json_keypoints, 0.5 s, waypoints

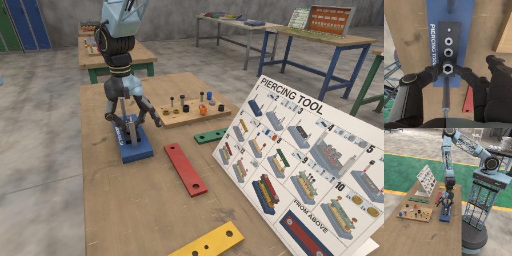R 463 -200 81, 0 0 -100, 51 -86 0, 21, tips 0 -24 175, 30 95 176, 0 21 177, -30 94 176. Base. Camera -144 -483 471, 84 9 -54, 12 -99 1
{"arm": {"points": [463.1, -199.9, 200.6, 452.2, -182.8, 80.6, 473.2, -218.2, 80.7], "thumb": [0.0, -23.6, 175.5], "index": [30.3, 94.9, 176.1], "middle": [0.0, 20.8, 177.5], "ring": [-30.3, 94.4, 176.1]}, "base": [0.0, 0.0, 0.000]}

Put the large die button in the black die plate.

{"arm": {"points": [462.2, -200.3, 197.1, 455.8, -188.9, 77.1, 469.3, -211.5, 77.1], "thumb": [0.0, -16.1, 172.7], "index": [30.3, 95.0, 176.0], "middle": [0.0, 10.4, 173.9], "ring": [-30.3, 94.2, 176.8]}}
